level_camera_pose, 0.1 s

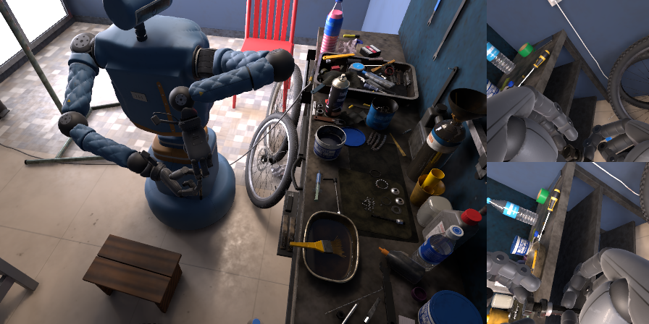R -135 789 590, 97 -3 23, 22 44 -87, 0, tips 17 36 107, 24 52 109, 6 45 63, -14 43 56. L -143 733 590, 0 100 0, -44 0 90, 24, tips 17 -27 123, 25 -68 125, 6 -67 124, -13 -41 66. Camera 876, 0 76 65, 100 0 0
R466697398597497523522544413000t500500500i500500500m500500500r500500500 L464683398500600500456500590024t500500500i500500500m500500500r500500500

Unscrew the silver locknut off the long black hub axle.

Rt505515495i499481481 L465683398500600500498500600023i500501499r500500501
